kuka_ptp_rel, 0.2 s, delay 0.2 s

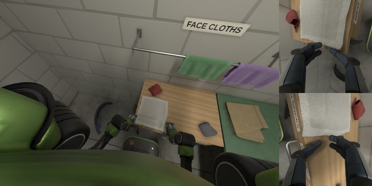R joints -2 -41 130 11 -86 -9, 304 -159 835, 67 26 -70, 72 0 69, 18, tips 0 -18 146, 12 17 147, -12 17 147. L joints -22 -39 129 10 -84 11, 304 111 834, 67 -26 -70, -72 1 -69, 19, tips 0 19 146, 12 -17 146, -12 -17 147. Torso joints 648. Base. Head 14 60. Camera 95 16 1638, 49 12 -87, 24 -97 0

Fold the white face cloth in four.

R: PTP_REL {A1 0.85, A2 -0.09, A3 0.19, A4 -1.26, A5 0.73, A6 -6.66}
R: GRIP(30.2)
L: PTP_REL {A1 1.42, A2 -0.44, A3 0.21, A4 -1.22, A5 0.89, A6 -7.26}
L: GRIP(30.5)
